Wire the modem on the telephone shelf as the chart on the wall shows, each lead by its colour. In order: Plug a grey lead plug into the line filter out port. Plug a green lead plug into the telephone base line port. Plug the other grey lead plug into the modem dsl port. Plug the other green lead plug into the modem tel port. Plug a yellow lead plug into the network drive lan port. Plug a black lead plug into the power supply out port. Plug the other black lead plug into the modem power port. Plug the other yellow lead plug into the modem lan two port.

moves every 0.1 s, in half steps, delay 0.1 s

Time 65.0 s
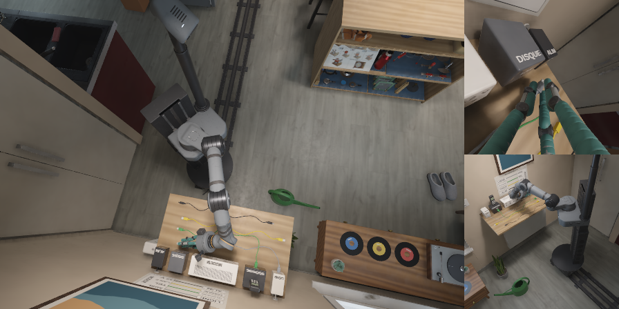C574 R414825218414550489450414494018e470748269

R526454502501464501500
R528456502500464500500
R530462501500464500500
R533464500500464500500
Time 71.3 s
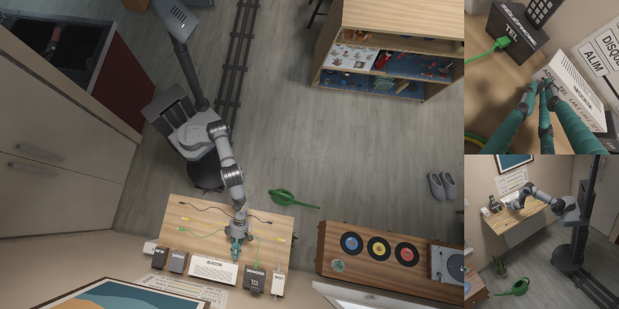C574 R484831202487550414492413451018e485742293

R498500493
R498500490
R498498490
R498498487499502501500
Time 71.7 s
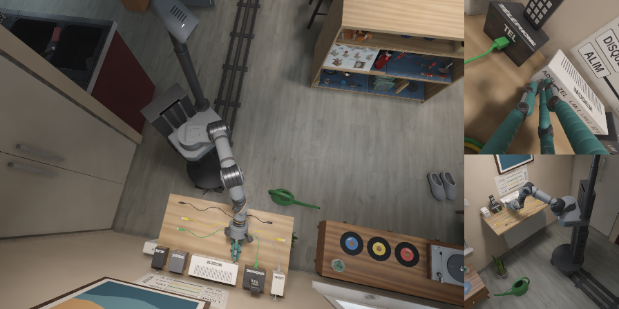C574 R484831201487550414492414450018e485742292

R497498486
R498498484497502500500
R497496483
R497496480
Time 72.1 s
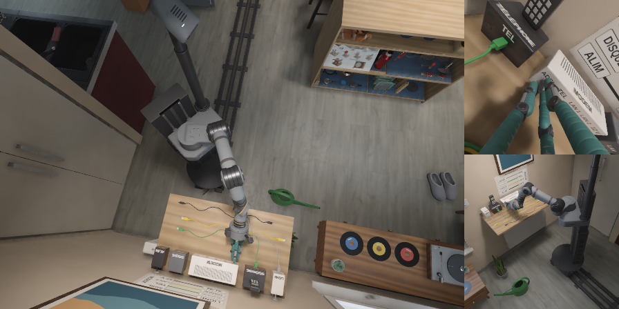C574 R484831200486550415492414450018e485743291

R495496479494500500500
R495496476
R494494475
R500502497500500500500
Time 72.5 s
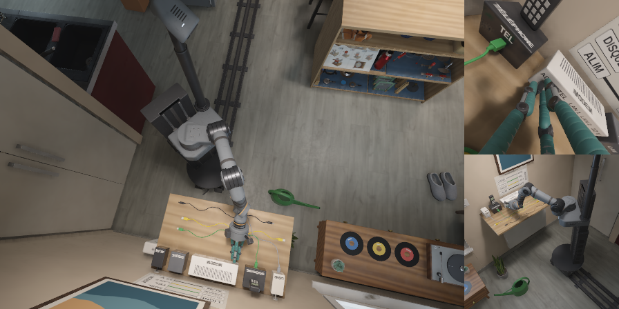C574 R484831199486550415492413451018e485743290

R499500499497500500500
hold
hold
hold
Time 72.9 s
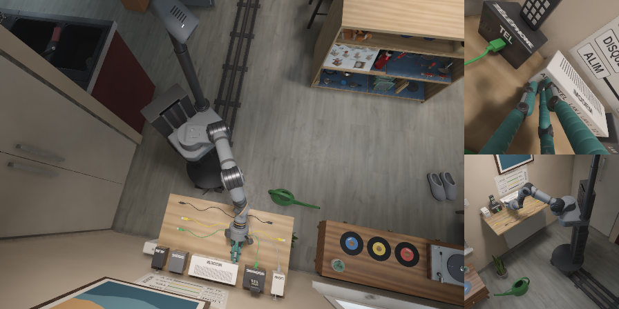C574 R484831199486549414491413451018e485744291

hold
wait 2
R499496501496500502500
R499496504
R500496506
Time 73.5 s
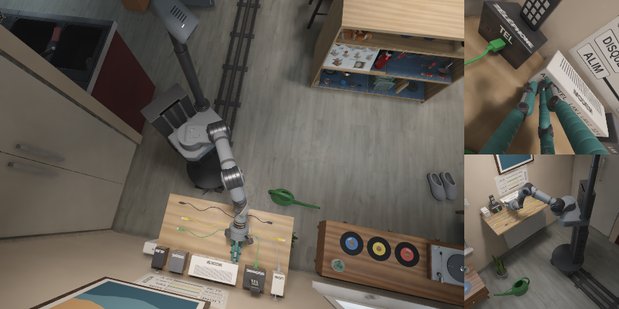C574 R484831199485549414492413452018e485744291

hold
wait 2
R500496503500500500510
R499496501500500500508
hold
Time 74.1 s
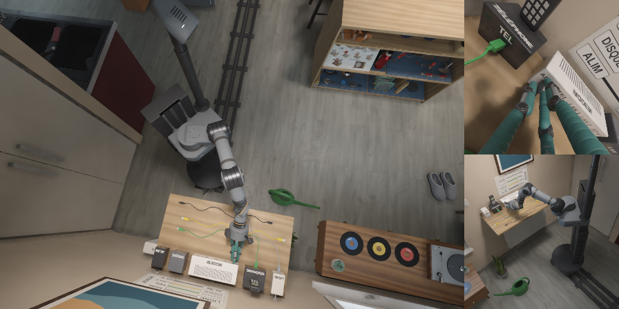C574 R484830199485548414492412452021e485744291

R500502500
hold
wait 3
R500494503500500500504
R500484508
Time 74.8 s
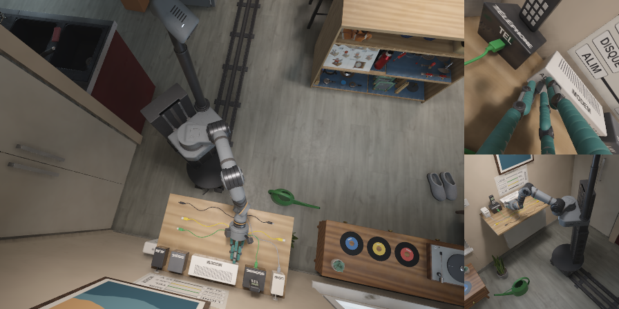C574 R483830199485548414492412453026e485744291

R495472520500504500500
R487462529500510500500
R474460536500520500500
R463466539500528500500
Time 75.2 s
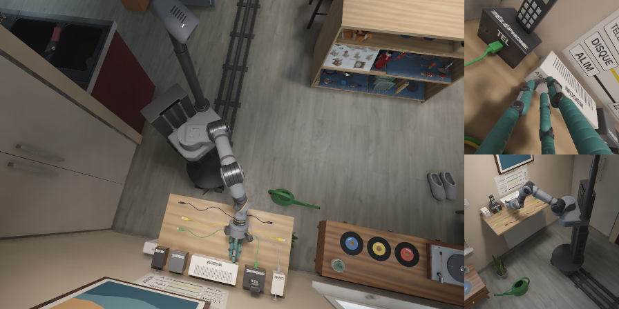C574 R482825203483548414490412453030e485739295

R457474537500534500500
R453482533500538500500
R453488530500540500500
R451494528500540500500
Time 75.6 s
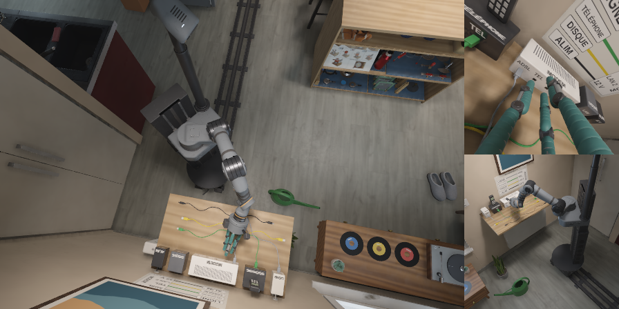C574 R473819211464548420479412456030e488734300

R451498525500540500500
R451498525500540500500
R451498525500540500500
R451500523500538500500
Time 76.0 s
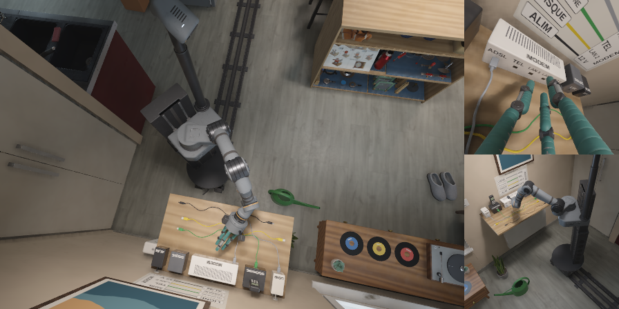C574 R463818216443548433468413464030e490734298

R451502520500538500500
R453502521500538500500
R454502520500538500500
R452504518500538500500
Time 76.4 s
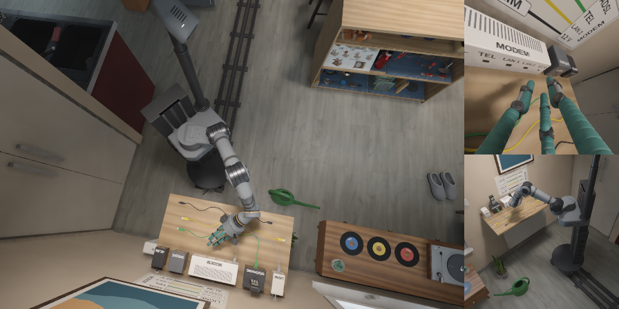C574 R453818221427549452458413474030e491737293

R450504518500538500500
R450504518500538500500
R450506518500536500500
R448510517500536500500
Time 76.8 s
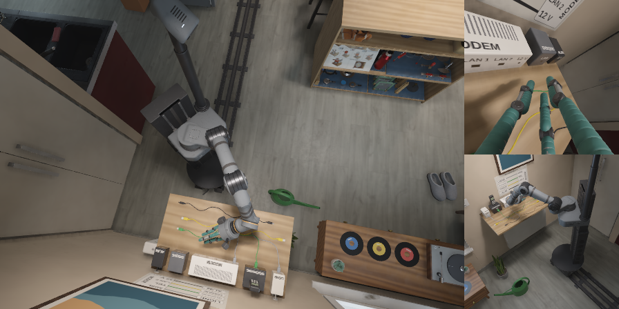C574 R443818225417549474453413487030e488742285

R450510516500536500500
R450514516500534500500
R448520517500530500500
R448524517500526500500
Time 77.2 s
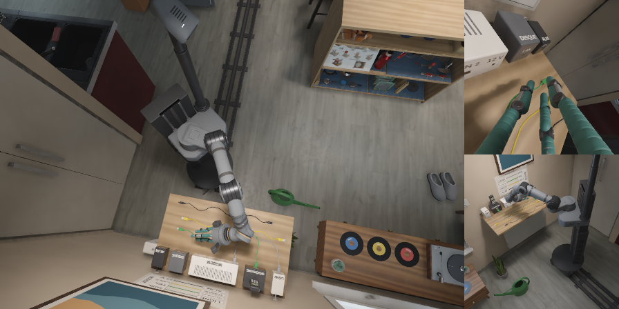C574 R432821229413549496451413500030e482748276

R451526514500520500500
R456530511500514500500
R466528509
R475524506499502499500
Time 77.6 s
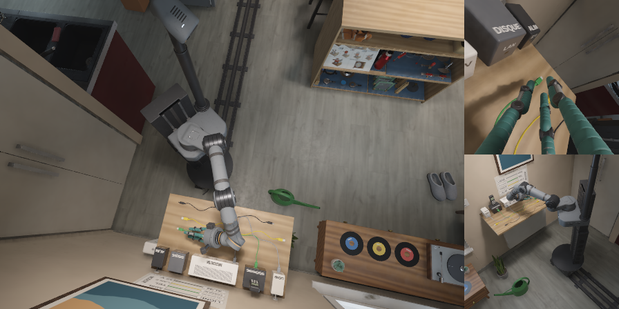C574 R421826232414549510451413507030e475754269

R485518505
R490512502500500500500
R494506500
hold
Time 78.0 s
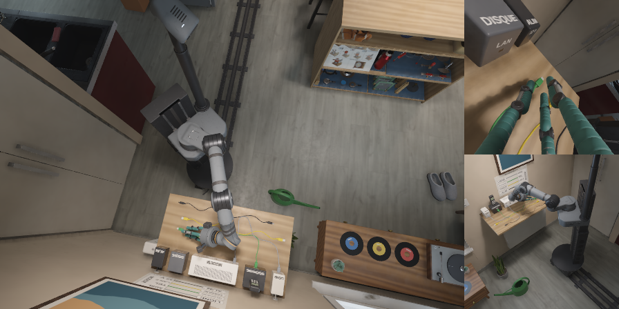C574 R417830233414550511451413508030e473755268

hold
hold
R497500500500502500500
R494500500501504499500
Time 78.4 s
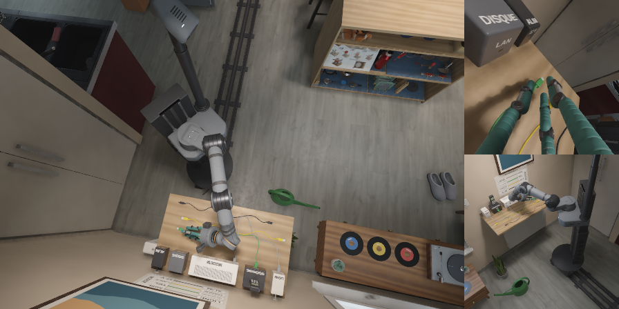C574 R417831233414550511451413508030e473755268

R490502502501508499500
R486502503501510499500
R483502503501512499500
R480504503501514499500
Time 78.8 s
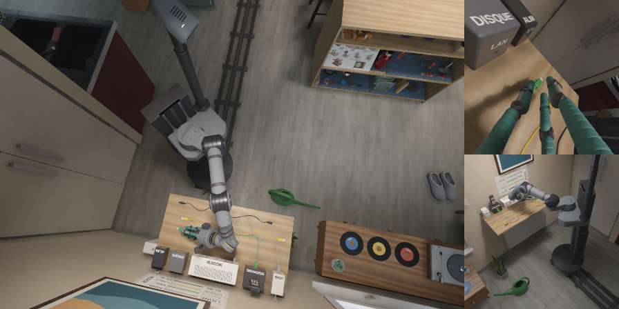C574 R415831233415550516451414510030e470756266

R476508505500514500500
R477510503500510500500
R485514505503506500500
R492518503
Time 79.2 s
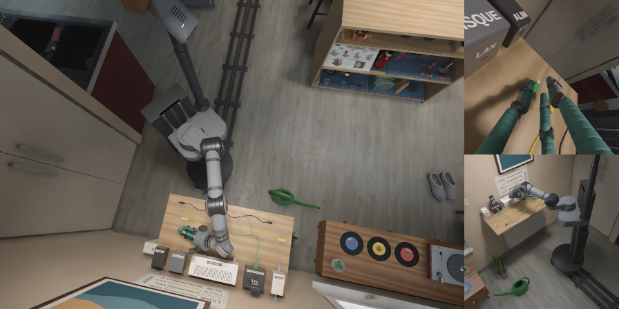C574 R411832234417550524452414514030e466759263

R497518500500500500500
R500516500
R501510499
R501508499500500500470
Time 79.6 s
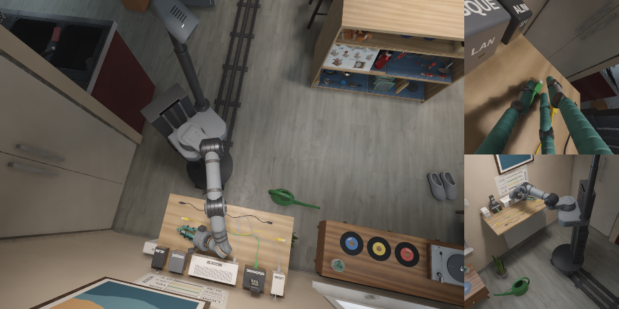C574 R410836234417550525452413514030e465762261

R500508500
R499508501
R500504500
hold
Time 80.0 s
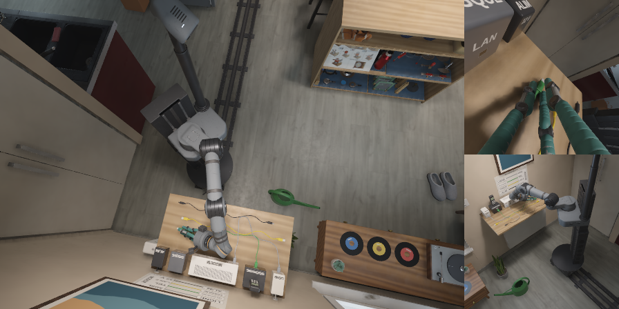C574 R410837234417550525452413514019e465764261

hold
hold
R500502500
hold
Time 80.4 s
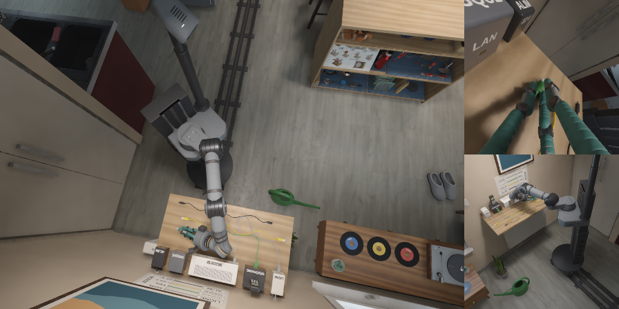C574 R410837234417550525452413514018e465764261

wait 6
R500492500
R500482500499498499500
R503464500500492500500e509468522
R507452501500484500500
R511448500499476501500
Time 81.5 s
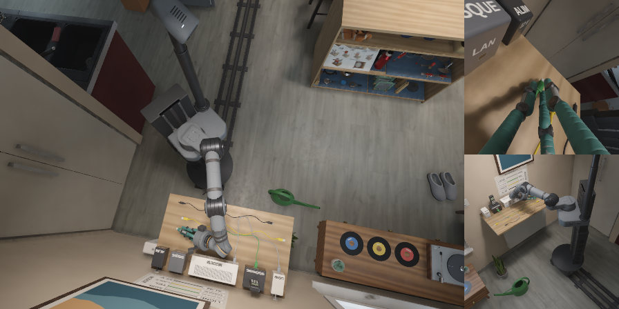C574 R410834234417551523451414513018e466760263

R513450498500472503500
R516454498501468501500
R517456497501464501500
R518460498500464500500
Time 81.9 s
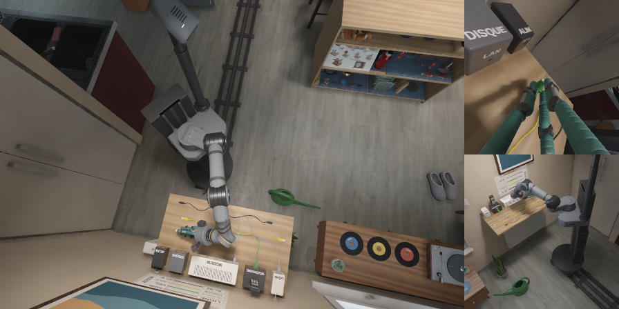C574 R412823234414550505450414503018e470747273

R520464499500464500500
R521468498501464501500
R524470495501464501500
R527472495500464500500
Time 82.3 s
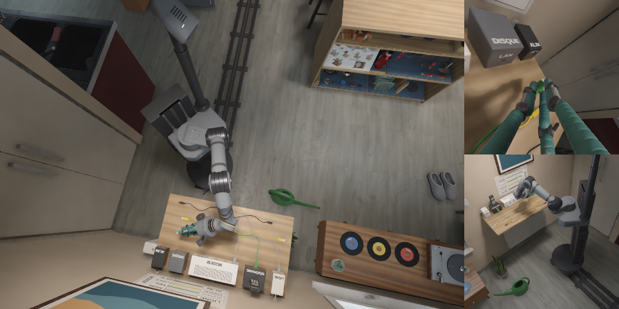C574 R416815233415550481451413489018e473735286

R528472496500464500500
R530474495500464500500
R534476493500464500500
R538478492500464500500
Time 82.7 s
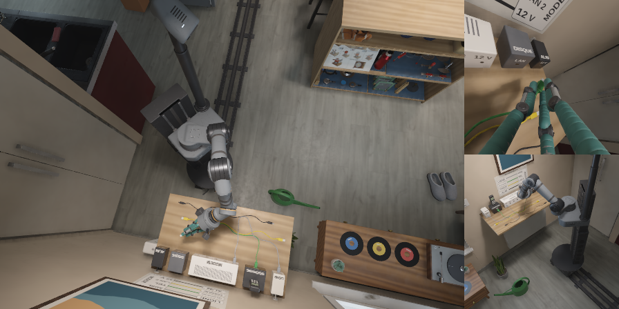C574 R422809232424550459456413476018e473726298

R541478492500464500500
R544482489500464500500
R548486487500462500500e494484547
R552490486500462500500
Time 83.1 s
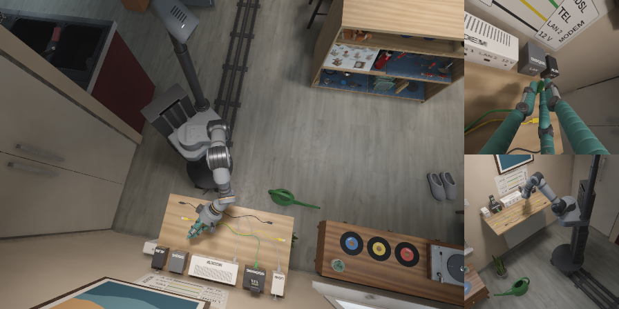C574 R431805230438550440465413465018e472720308

R559492484500464500500
R567502478500464500500
R574514471500462500500
R580532465500466500500
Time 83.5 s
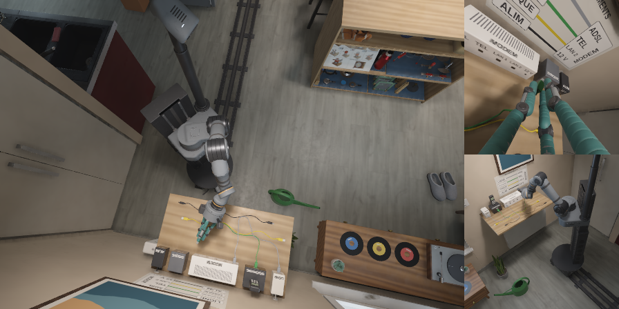C574 R444804227456550425476413457018e472718315

R582546462499470499500
R578560461499476499500
R568564463501482499500
R554562469501486499500
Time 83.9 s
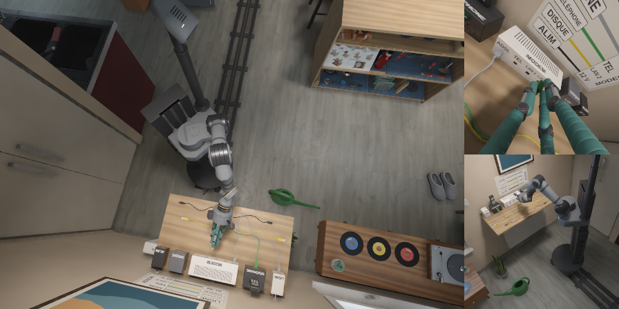C574 R460813219473549417485413453018e475726310

R543558472500488500500
R532550472499490499500
R526542472499492499500
R515532473500494500500
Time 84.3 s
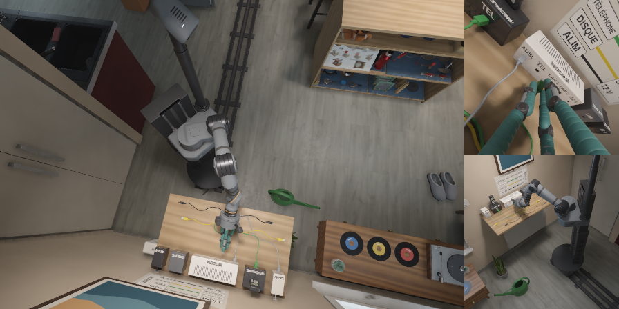C574 R470825213480550415489413451018e478737303

R506522473500496500500
R502512477
R498504484
hold
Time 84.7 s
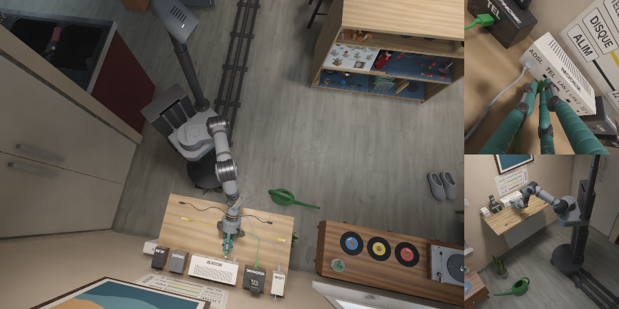C574 R473830207483550415491413451018e479742298

hold
hold
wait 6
R500500497
R500500494
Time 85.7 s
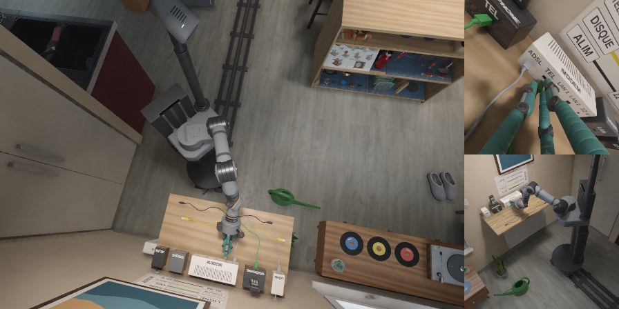C574 R472830207483550415491413451018e479742298

R500500492
R498500490
R497500492
R497500492
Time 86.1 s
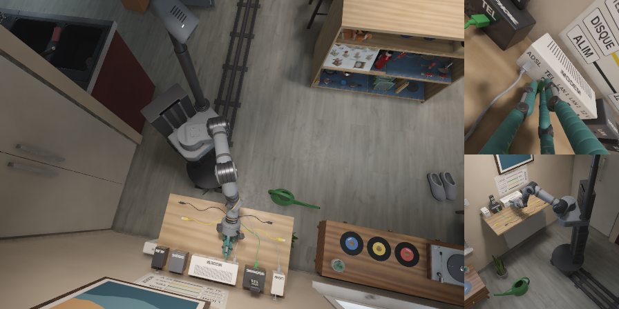C574 R472830205483550415491413451018e479743297

R498500493
R498500493
R498500490
R498500487
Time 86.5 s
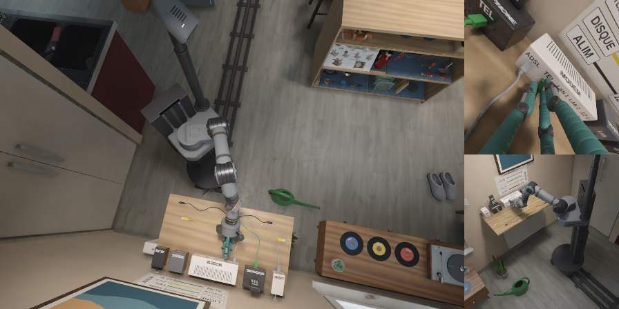C574 R472830204483550415491413451018e478743296

R497500486
R498498484
R497498483497500500500
R497498480
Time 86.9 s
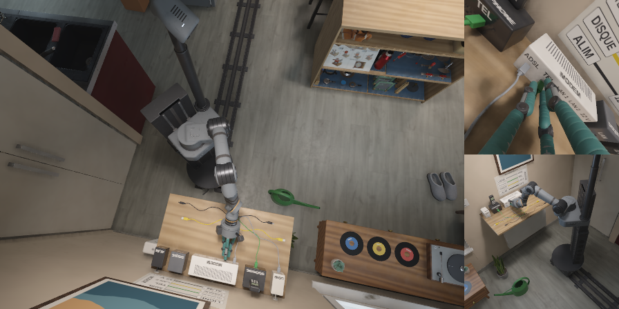C574 R472830203483550415490414450018e478743295

R495498479
R495496476496498502500
R495496476
R494494478494500500500
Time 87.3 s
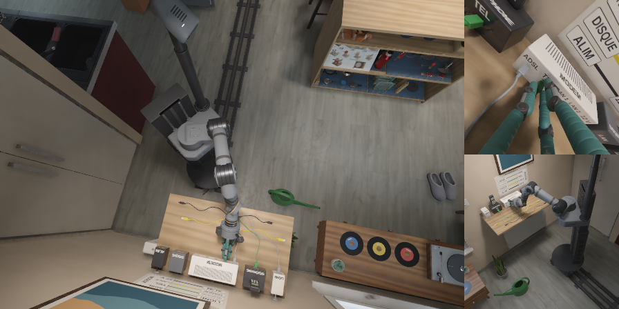C574 R472831201484550415491414451018e478743294

R495494473
R493492469
R500504494500500500500
hold
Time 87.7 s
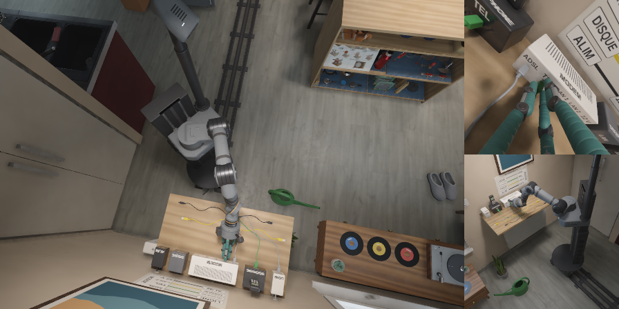C574 R472831201483551415490414450018e478743294

hold
hold
hold
hold
hold
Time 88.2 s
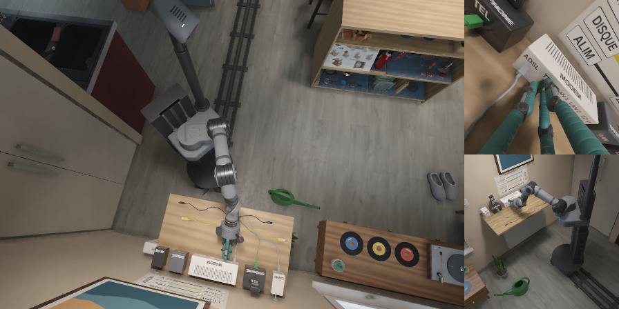C574 R472831201483550415490414450018e478743294

hold
R500502500
R502502504
hold
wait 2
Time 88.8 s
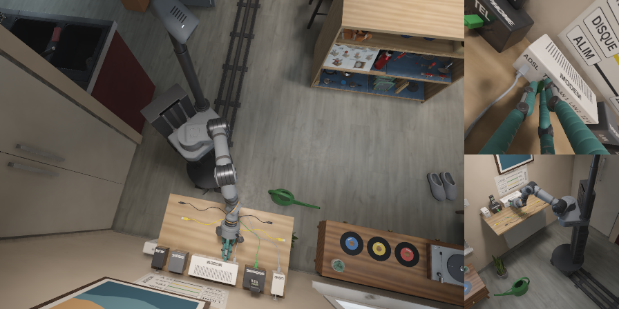C574 R472831201483550415490413451018e478743294

R500502503501500499510
R500502500501500499508
R500502500
hold
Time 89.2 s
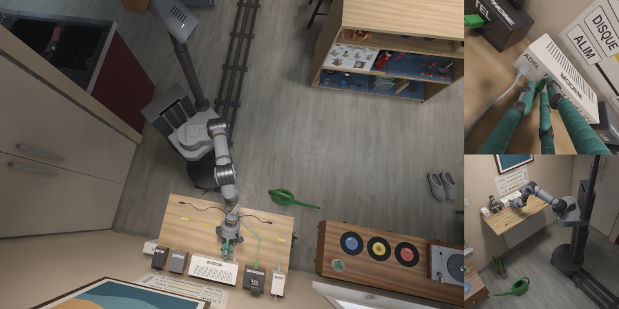C574 R472831202484550415490414451026e478743294

hold
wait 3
R500492503500500500504
R499482510
R496470521501506501500
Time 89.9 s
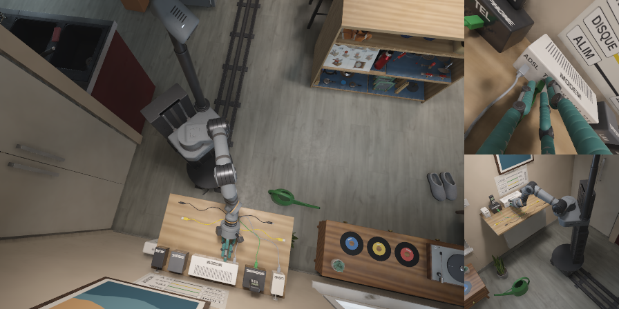C574 R472830202484551415490414450028e478743295

R492462531499512501500
R486460539499520501500
R476464543500528500500
R472472545500534500500
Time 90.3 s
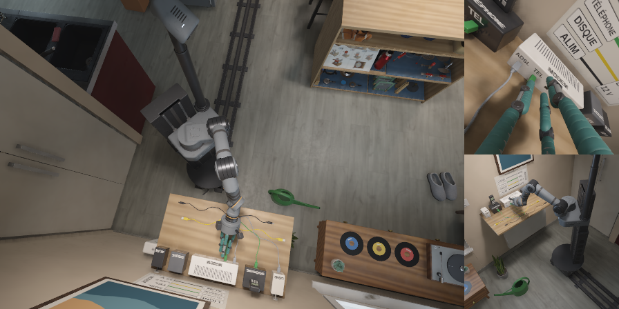C574 R469822209475550417485413452030e479736300

R466482542500538500500
R466490539501540501500
R466494536501540501500
R467496535501540501500
